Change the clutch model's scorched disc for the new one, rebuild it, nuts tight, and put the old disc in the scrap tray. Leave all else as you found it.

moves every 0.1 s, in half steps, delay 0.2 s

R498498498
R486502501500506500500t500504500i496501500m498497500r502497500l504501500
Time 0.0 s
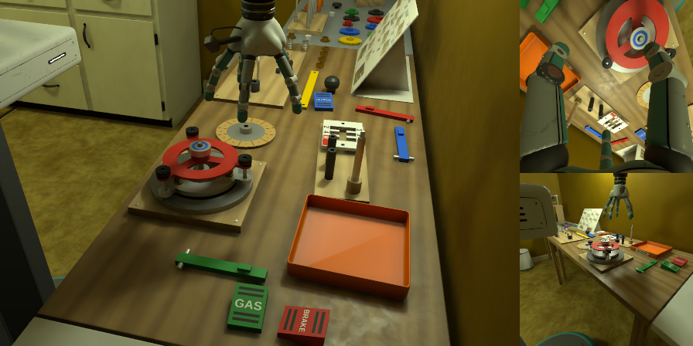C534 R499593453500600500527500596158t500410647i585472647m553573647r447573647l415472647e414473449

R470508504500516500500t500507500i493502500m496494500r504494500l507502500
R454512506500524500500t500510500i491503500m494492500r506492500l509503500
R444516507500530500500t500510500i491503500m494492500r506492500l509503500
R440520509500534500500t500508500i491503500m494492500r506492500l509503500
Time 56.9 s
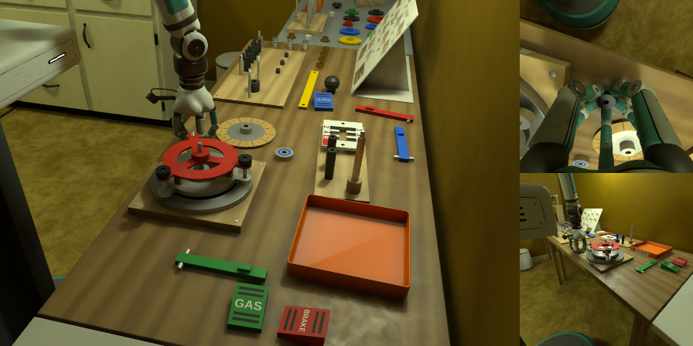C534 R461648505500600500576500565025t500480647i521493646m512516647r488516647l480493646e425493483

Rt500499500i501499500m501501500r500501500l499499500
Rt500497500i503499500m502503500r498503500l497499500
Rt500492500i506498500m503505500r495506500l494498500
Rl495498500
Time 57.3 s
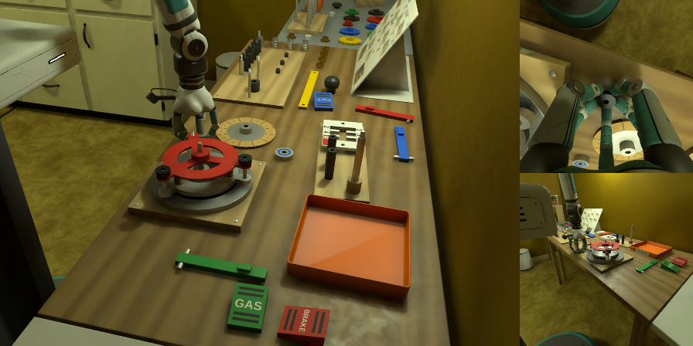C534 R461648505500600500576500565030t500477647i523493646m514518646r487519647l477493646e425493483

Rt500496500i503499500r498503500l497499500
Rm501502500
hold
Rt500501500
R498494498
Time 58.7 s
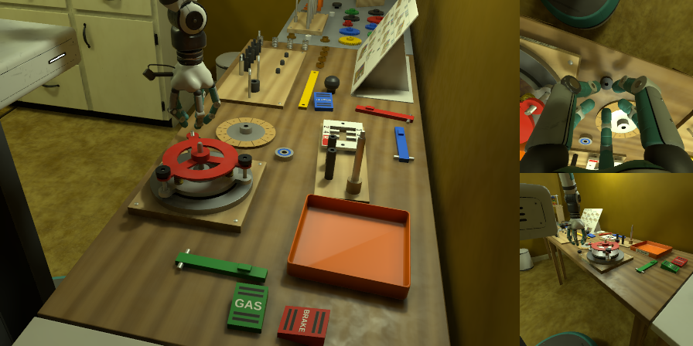C534 R461629505500600500576500565040t500472647i527491646m516523646r484523647l473491646e413478476

R497462488500536502500
R497466484500538502500
R497470478500538500500
R495474474500536500500
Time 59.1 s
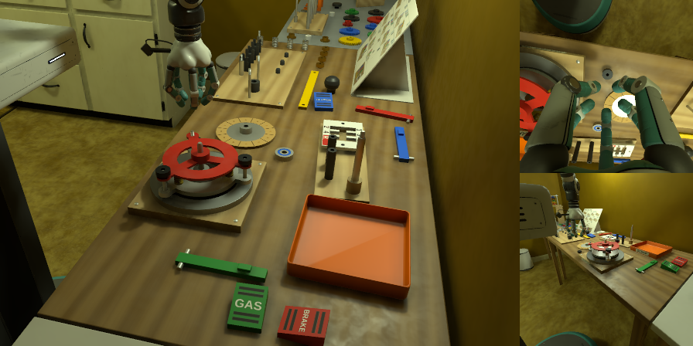C534 R461618503500600500589500546040t500472647i527491646m516523646r484523647l473491646e407473471

R494476470500536500500
R494480468500536500500
R494486464498536500500
R494488462498538500500
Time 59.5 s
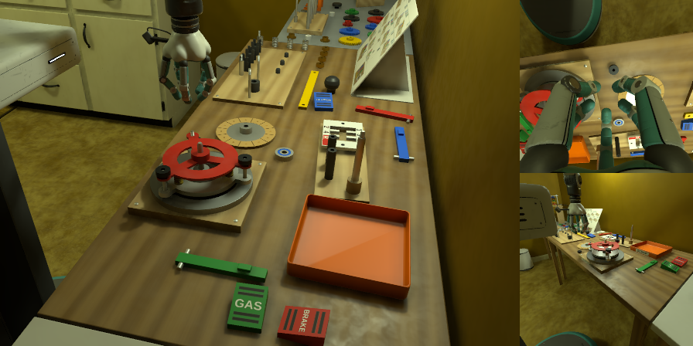C534 R460612497500600500599500516040t500472647i527491646m516523646r484523647l473491646e404470467

R494490458500538500500
R494490456500536500500
R494494454500536500500
R494496454500536500500
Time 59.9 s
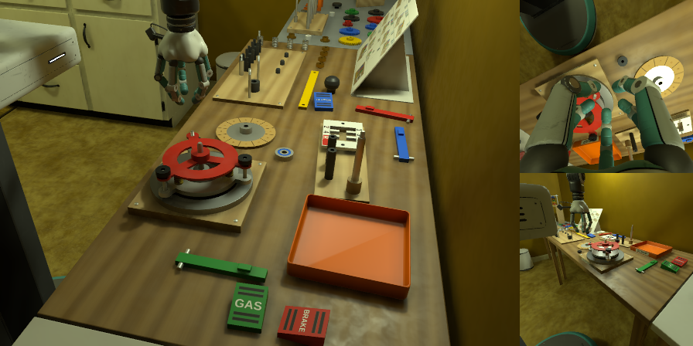C534 R460610489500600500600500490040t500472647i527491646m516523646r484523647l473491646e401467462

R493498452500536498500
R491498450500538500500
R491498450500538500500
R493498450498536500500
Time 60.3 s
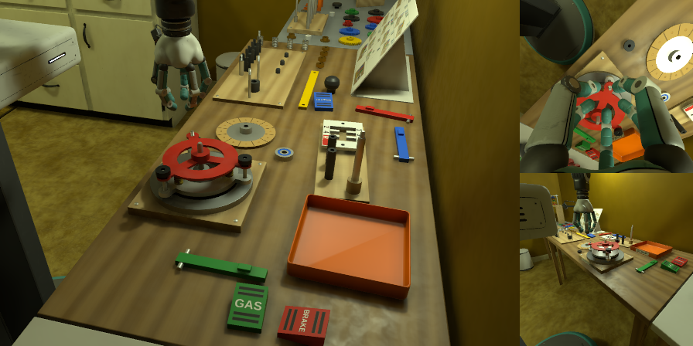C534 R458610479500600500593500463040t500472647i527491646m516523646r484523647l473491646e399466458

R493498450498536500500
R491498450500536500500
R491498450500536500500
R493498450500536500500
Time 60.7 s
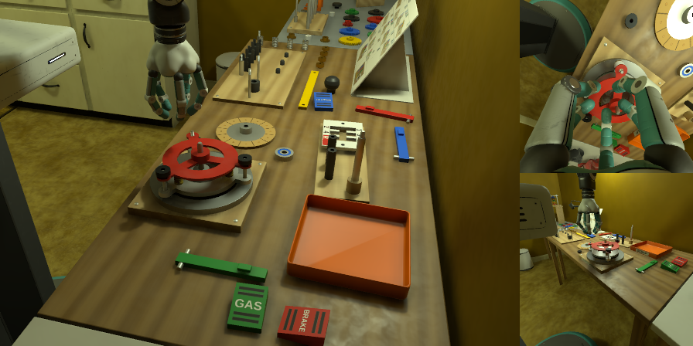C534 R457610468500600500578500438040t500472647i527491646m516523646r484523647l473491646e398465454

R493500450498536500500
R491500452498538500500
R492502454500538500500
R494504456500536498500
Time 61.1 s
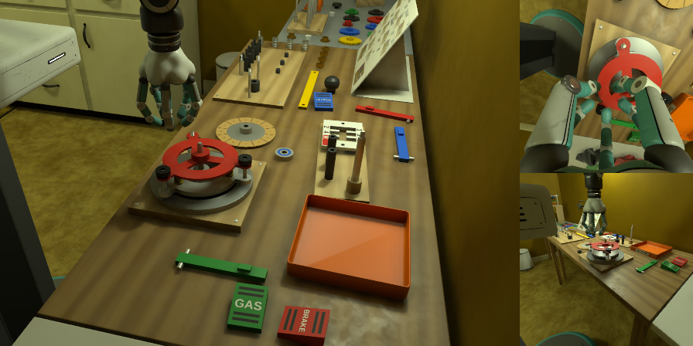C534 R456610457500600500558500418040t500472647i527491646m516523646r484523647l473491646e397464450

R494506458498536500500
R494508460498536500500
R494512462500536500500
R494514466500536500500
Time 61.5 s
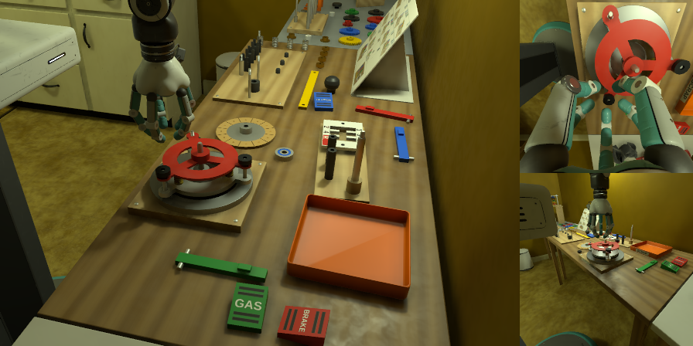C534 R455611448500600500532500405040t500472647i527491646m516523646r484523647l473491646e398465447

R494516470500538500500
R494520472500538498500
R495528478500536498500
R497532482498534500500
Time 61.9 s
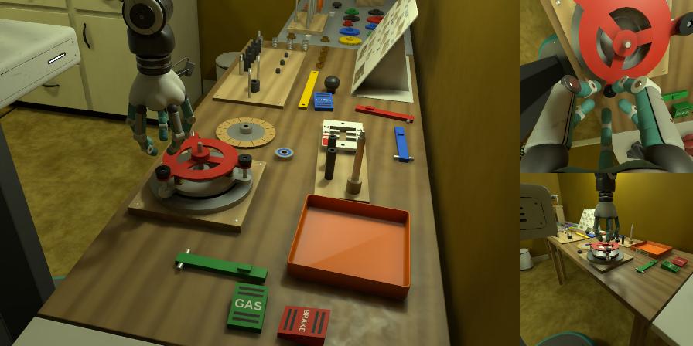C534 R454615441500600500504500400040t500472647i527491646m516523646r484523647l473491646e401466444

R497532490498528500500
R498532496500520500500
R496528498500510500500
R496524498
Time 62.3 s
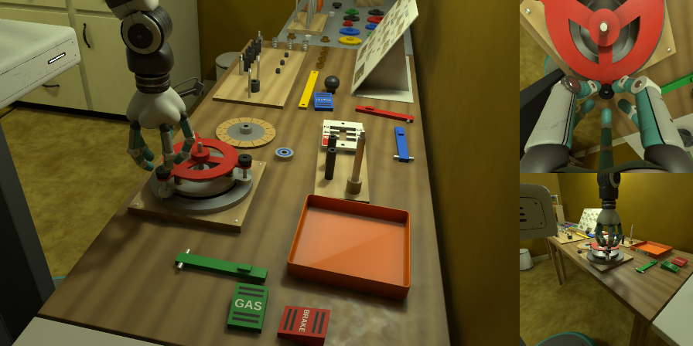C534 R454622438500600500480500402040t500472647i527491646m516523646r484523647l473491646e408470442

R498514498
hold
hold
R496498498t500499500
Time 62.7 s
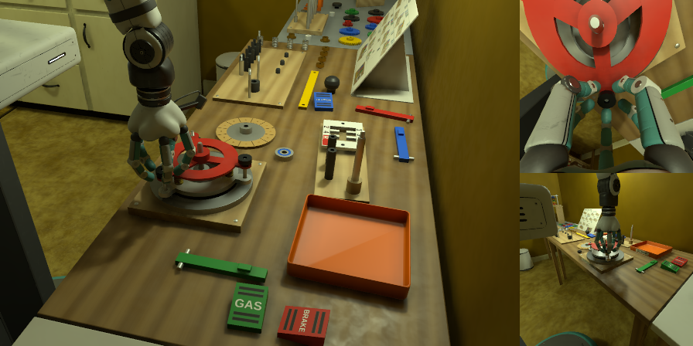C534 R454627438500600500478500403040t500473647i527491646m516523646r484523647l473491646e411472442

Rt500502500i499500500m499499500r501499500l501500500
Rt500505500i496501500m497496500r503496500l504501500
R498498498500498498500i493502500m495493500l507502500
R498498498500496498500t500505500i496501500m497496500r503496500l509503500
R498498498500492500500t500505500i496501500m497496500r503496500l504501500
R498498498500482500500t500501500i496501500m498497500r503496500l504501500
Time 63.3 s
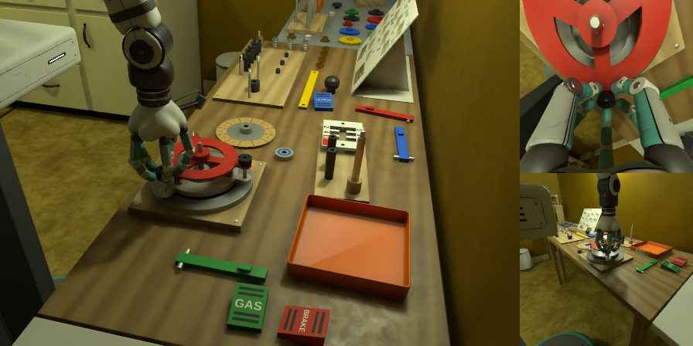C534 R454627438500600500479500402031t500477647i522493646m513518647r486519647l478493646e411471442

R498500498500470500500t500502499i498501500m500499499r501498499l501500499
R498500498500442500500t500507496i493502496m495492495r505493495l509504495
R498500498500414500500t500513493i485504491m491485490r509487491l516507490
R498498498500400500500t500512494r509489492l515509491
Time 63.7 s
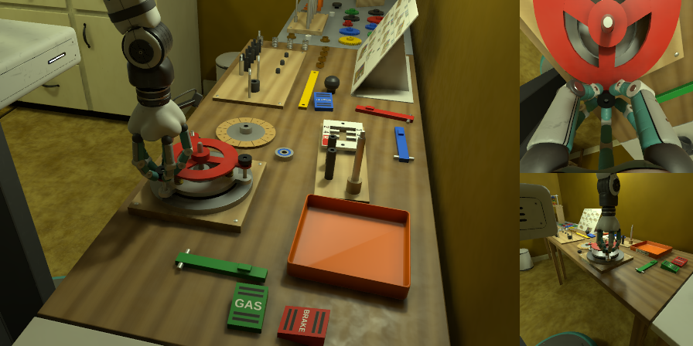C534 R454627438500600500498500400026t500478647i520494647m512518647r488516647l481492647e411471442

R496496498500398500500t500513494i482500491m492483490r513489491l517513489
R496496498500398500500t500515493i480496490m494480489r518490490l518516488
R496496498500396500500t500515492i479494489m494479488r519490489l518517487
R498496498500396500500i479495489m493480488l518514487
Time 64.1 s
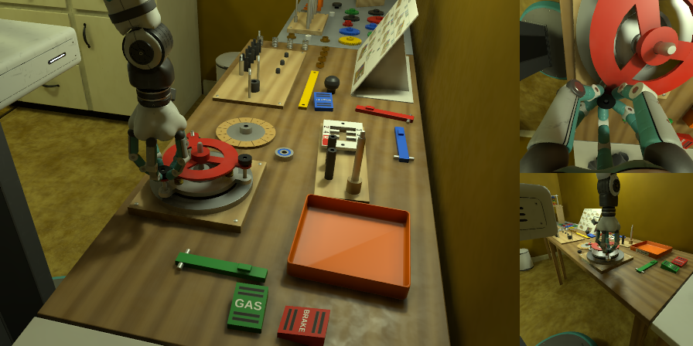C534 R454627438500600500566500425023t500480646i520500645m508518645r485512645l483491646e411472442

R498498500500398500500t500514493m489482488r514488490l518507489
R496498500500398500500t500515492i477500487m485483487r513486489l519502489
R496496500500398500500i477501487r512486489l520501489
R496496500500398500500i478501488
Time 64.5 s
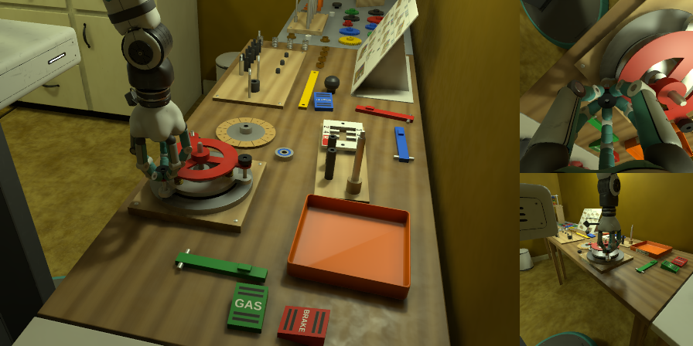C534 R454627438500600500600500493022t500481646i520494646m514514646r490515645l482499645e411471442

R496498500500400500500m485483487l520501489
R494498500500400500500
R494496500500398500500l520500489
R494498498500398500500
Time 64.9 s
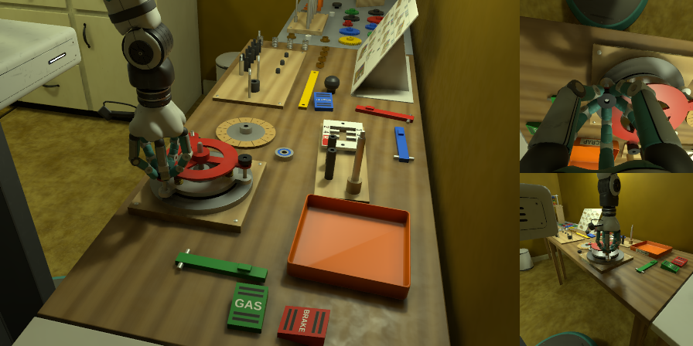C534 R454627438500600500569499572022t500481646i520494646m513515646r490515645l482497645e411471442

R494498498498398500500t500515491i477501487m485483487r514488490l521500488
R494496498498398500500
R494498498500398500500i477500487l521499488
R494498496500398500500
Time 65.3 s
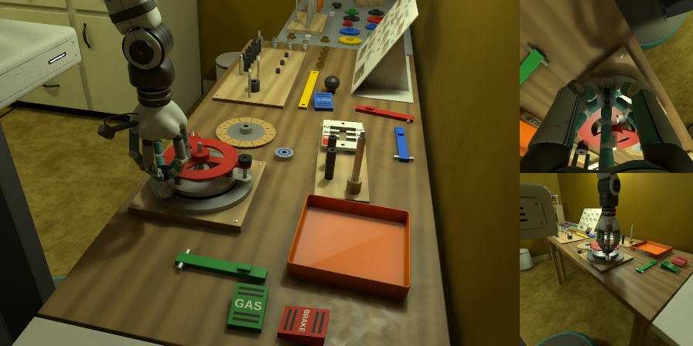C534 R454627438500600500499500600022t500480646i520495646m512515646r490515645l482497645e411471442

R494496496500398500500m484484487l521498489
R496498496500398500500
R496498496500400500500
R498496496500404500500r515489490l522499488
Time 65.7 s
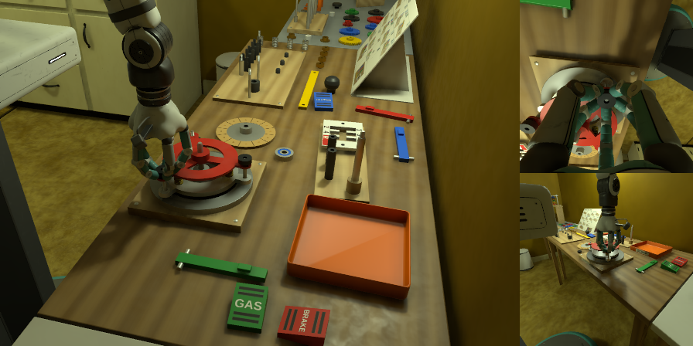C534 R454627438500600500429500570022t500480646i520495645m511515646r489514645l482496646e411471442

R498498496500438500500
R498498496500478500500
R498498496500496500500
Ri477499486r515491490l522499487
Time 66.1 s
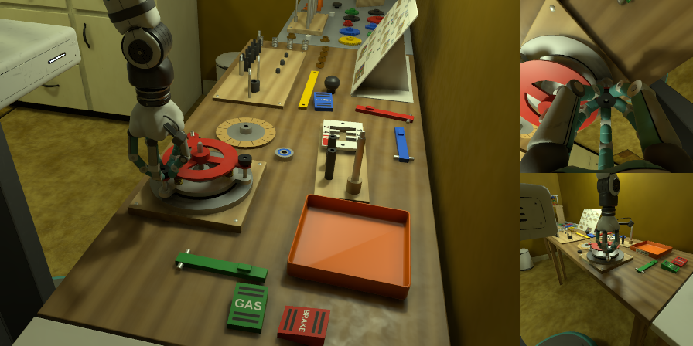C534 R454627438500600500405500531022t500480646i520495645m511515646r489514645l482495646e411471442

Rt500513494i481502490m488487491r510491493l518501491
Rt500505498i492500497m495495497r505497498l507500497
R498498496500504500500t500499500i501500500m500501500r500501500l501500500
R498498496500506500500l500499500
R498498496500512500500i501499500m500500499l500499500
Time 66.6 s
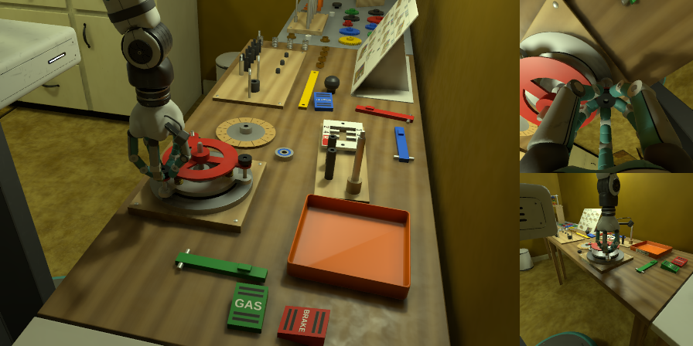C534 R454627438500600500405500530023t500479647i520495646m511516646r488514646l481495646e411471442

R498498498500546500500t500499499m500500499r500501499l500499499
R498498498500584500500t500497500i502499500m502502500r500502499l499498499
R500498498500602500500t500496500m502503500r499502500l498498499
R498498498500604500500t500498500r498502500l499498499
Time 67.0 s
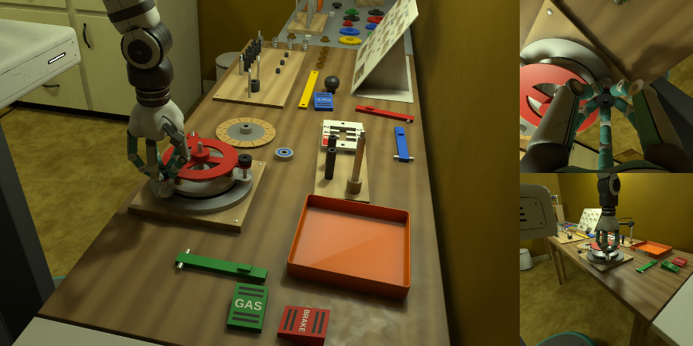C534 R454626438500600500421500561028t500477646i522494646m513517646r487516645l478495646e411471442

R498498498500604500500
R498498498500604500500
R498500498500604500500i501499500r499501500l499499501
R498500498500604500500m501501501r500502501
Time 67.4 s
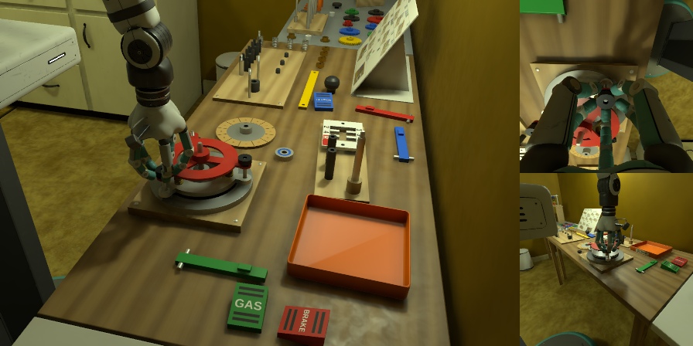C534 R454626438500600500478500598033t500474646i523494646m514519646r485518646l477493645e411471442

R498498500500604500500i501499501r500502501l499499501
R498498500500604500500
R498498498500604500500m500501500l499500500
R498498498500604500500
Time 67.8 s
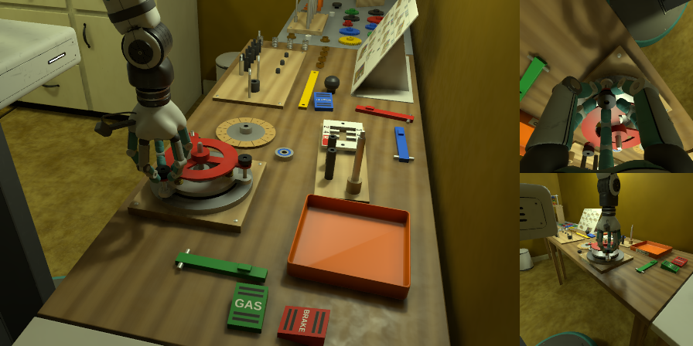C534 R454627438500600500554500584035t500475646i524493646m515520647r485520646l476492647e411471442

R496498498500604500500i500499500
R496498498502604500500
R498498498502602500500
R498498498500602500500
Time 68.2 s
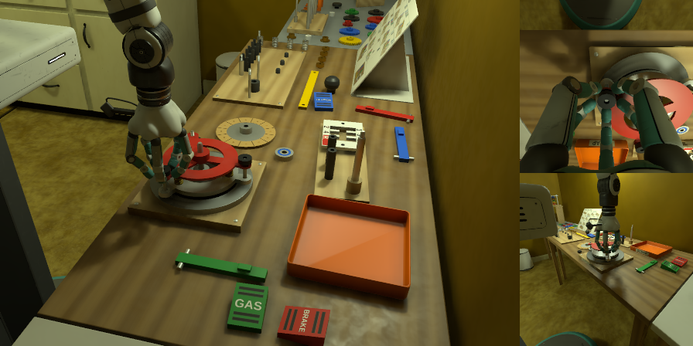C534 R454626438500600500598500520035t500474646i524492647m515521647r485520646l475492646e411471442

R498498500500604500500
R496498500500604500500
R498498498500604500500
R498498498500604500500
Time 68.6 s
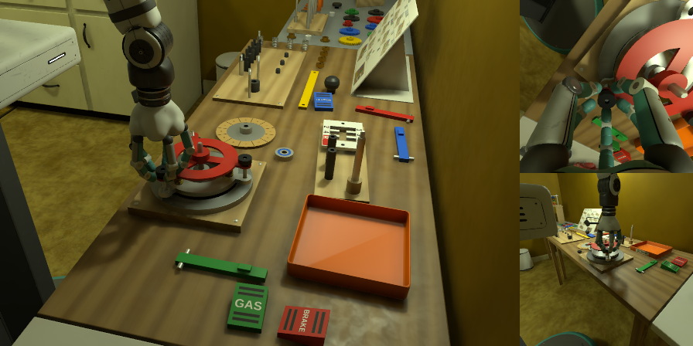C534 R454626438500600500583500444035t500474646i524492647m515521647r485520646l475492646e411471442

R498500498500604498500
R496500498500604498500
R496498498500604500500
R498498498500604500500
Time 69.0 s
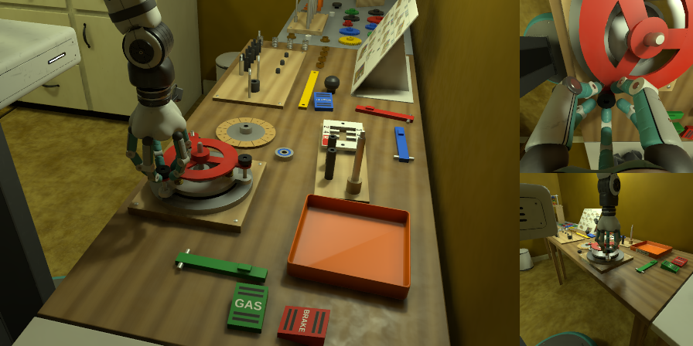C534 R454627438500600500518500402035t500474646i524492647m515521647r485520646l475492646e411471442

R498498500500604500500
R498498500500604500500
R498498498500602500500
R498498498500602500500
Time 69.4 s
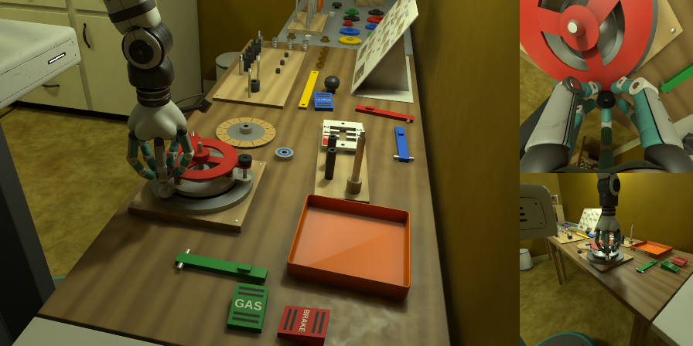C534 R454627438500600500442500418035t500474646i524492647m515521647r485520646l475492646e411471442

R498498498500604498500
R498498498500580498500
R496498498500538500500
hold
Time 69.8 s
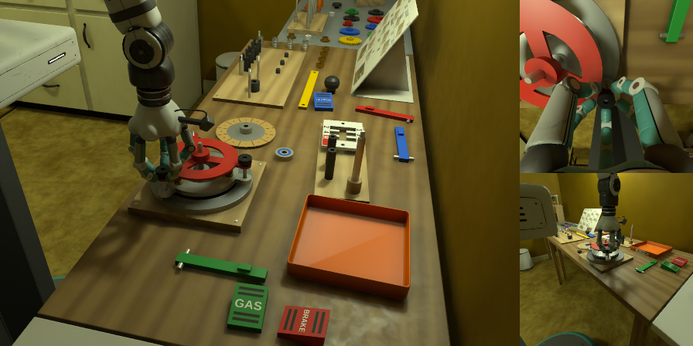C534 R454626438500600500402500481035t500474646i524492647m515521647r485520646l475492646e411471442

hold
Rt500501500i498501500m499499500r501499500l502500500
R498498500500498500500t500505500i495502500m497496500r503496500l505501500
R498498500500494500500
R498500498500486500500t500505500i495502500m497496500r503496500l505502500
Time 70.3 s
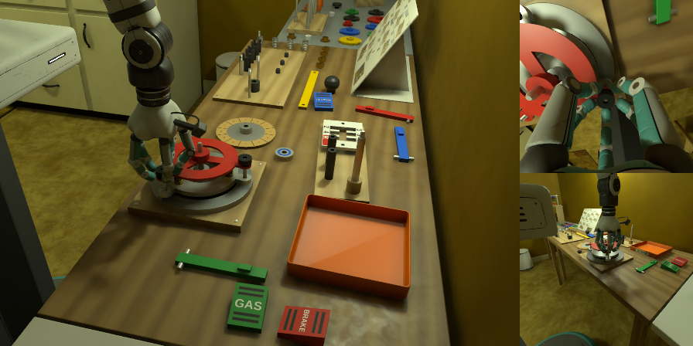C534 R454626438500600500400500490034t500475646i523492647m515520647r486520646l476492647e411471442

R496500498500452500500t500501499i498501499m499499499r501499499l501500499
R496498498500414500500t500504497i493502496m496494496r504495496l506502496
R496498498500398500500t500508495i488503493m493489493r507490493l511505493
R498498498502396500500t500510495i485504492m492487493r508489493l514506493
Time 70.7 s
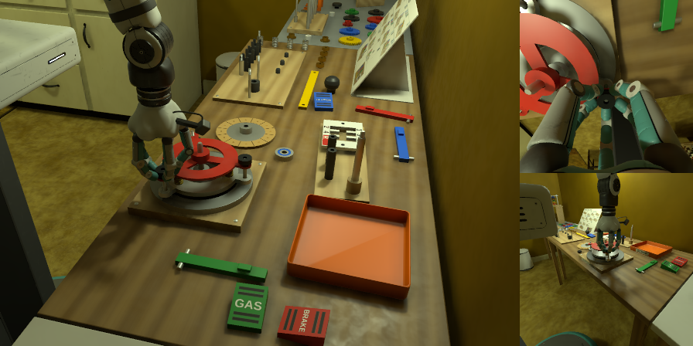C534 R454627438500600500407500464027t500479646i520494647m512518647r488517646l480492646e411471442

R498496498502396500500
R498496498500396500500m493489493l512507494
R496496498500396500500i486503493l512507493
R496496500500396500500
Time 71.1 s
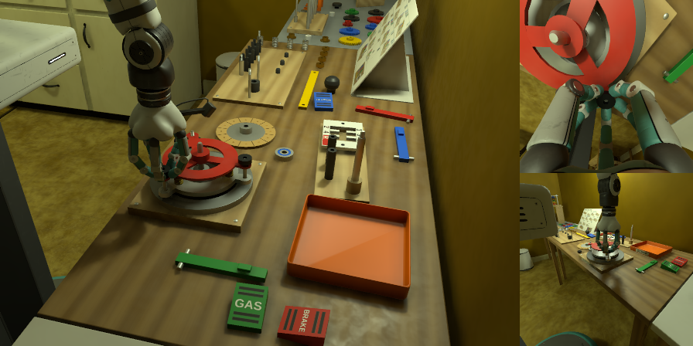C534 R454627438500600500460500408024t500480645i519494646m511516646r489515645l481492646e411471442

R496496498500398500500
R496496498500396500500
R498496498500396500500
R496496498500396500500
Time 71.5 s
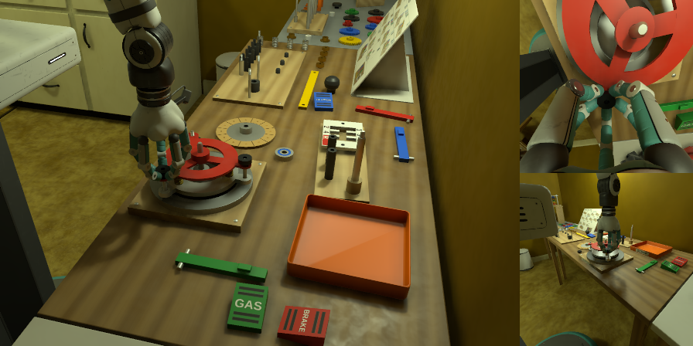C534 R454627438500600500537500407024t500480645i519494646m512517646r489516645l481493646e411471442

R496496498500396500500
R496496498500396500500
R496496498500396500500
R496496498500396500500i485502492m492488493l511507493
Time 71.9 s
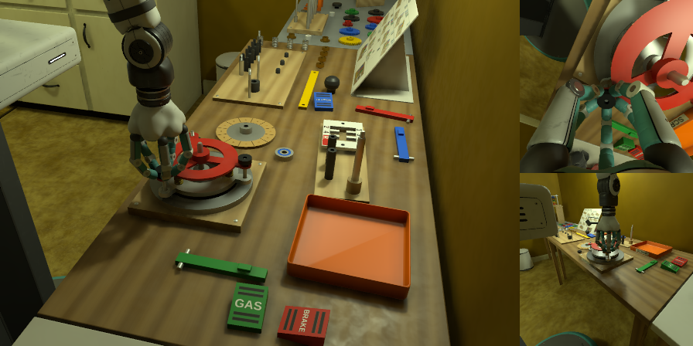C534 R454627438500600500596500471024t500480645i519494646m512517646r489516645l481493646e411471442

R498496498500396500500
R498496498500396500500
R496496498500396500500
R496496498500396500500
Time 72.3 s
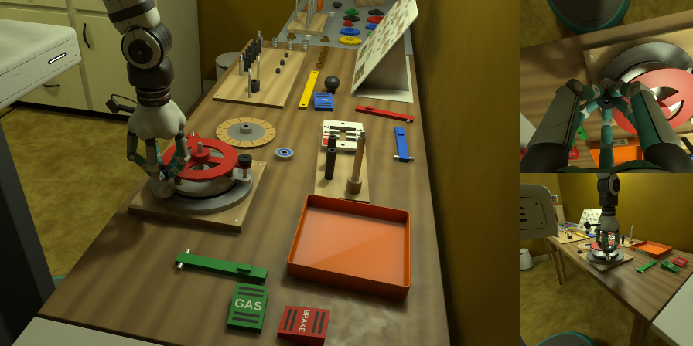C534 R454627438500600500592500539024t500480645i519494646m512517646r489516645l481494645e411471442

R496496498500396500500
R498496498498396500500
R498496498498396500500
R496496498500396500500
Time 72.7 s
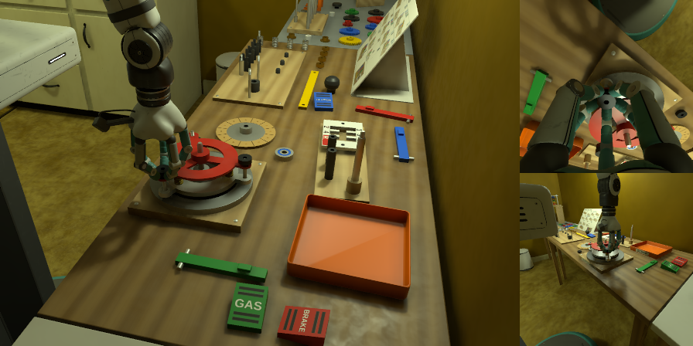C534 R454627438500600500536500593024t500480645i518494646m512517646r489516645l481494645e411471442

R496496498500396500500
R498496498500396500500
R498496498500396500500
R496496498500396500500
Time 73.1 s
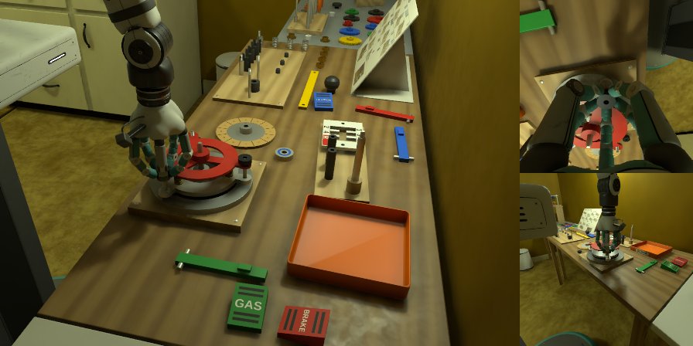C534 R454626438500600500459500591024t500480645i518494646m512517646r489516645l481494646e411471442

R496496498500398500500
R498496498500424500500
R498496498500466500500
hold
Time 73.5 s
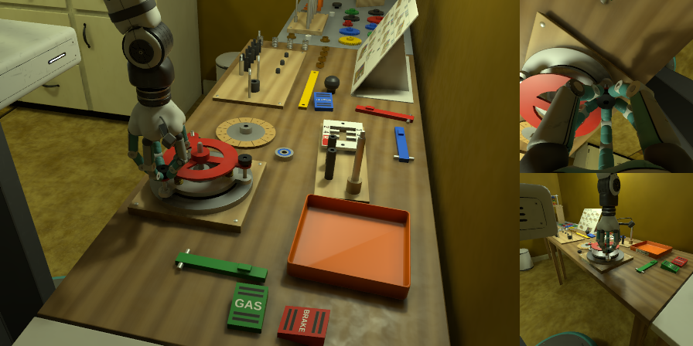C534 R454626438500600500407500538024t500480645i518494646m511517646r489516645l481493646e411471442

hold
Rt500506497i490501495m495491495r505492496l509505495
R496496498500502498500t500502499i497500499m498497499r501498499l503502499
R496496498500506498500t500499500i501500500m500501500r500501500l499500500
R498498498500514500500m500501500
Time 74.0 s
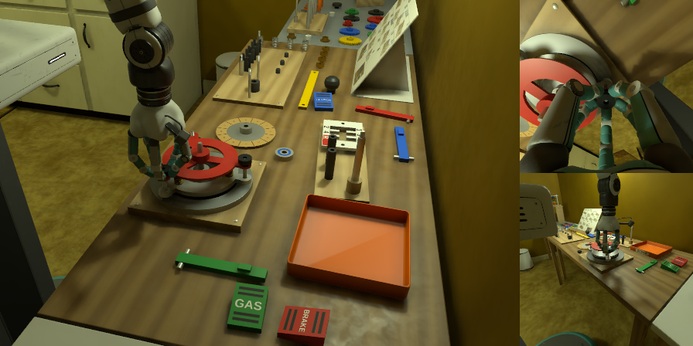C534 R454626438500600500405500530024t500480646i518494646m512517646r489516646l481493646e411471442

R498498498500548500500t500500499m500501499r500501499
R498498498500584500500t500499500i501500500m501501500r499500500l499500500
R498498498500600500500t500497500i503499500m502502500r497502500l497499500
R498498500500604500500i503499500
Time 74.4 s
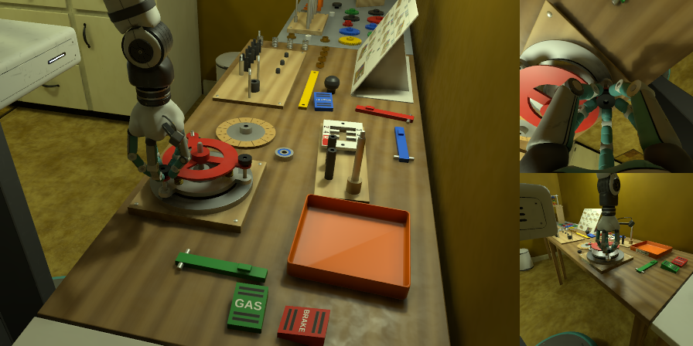C534 R454626438500600500422500562028t500478646i520493646m512518646r488518646l479493646e411471442

R498498500500604500500t500499500
R498498498500604500500t500499500i503499500m501502500r499501500
R498498498500604500500t500499500m501502500r499501500l499499500
R496500498500604500500
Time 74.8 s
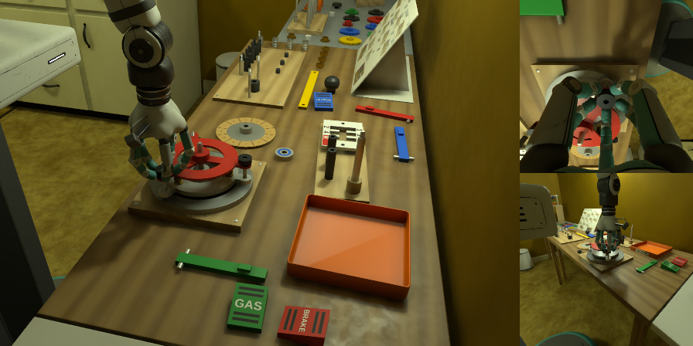C534 R454626438500600500480500598033t500475646i523493646m514520646r486520646l476492646e411471442

R496500498500604500500t500499501m501501501r499501501
R498498498500604498500t500499501l499500501
R498498498500604498500i501500500
R498498500502604500500
